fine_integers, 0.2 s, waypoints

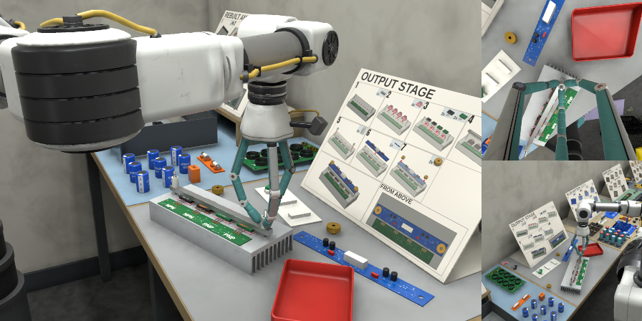R 400 -448 860, 0 0 -100, -100 -9 0, 10, tips 0 -12 199, 10 6 199, -9 5 199. Base. Camera -59 -1003 1246, 55 75 -36, 80 -59 0
40028,-44823,86038,-23219,21117,14,1010,0,-1227,19902,991,577,19912,-935,502,19931,0,0,0

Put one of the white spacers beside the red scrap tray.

40028,-44819,86029,-23185,21094,8,0,0,-706,19751,408,244,19674,-197,98,19676,-1,-13,1
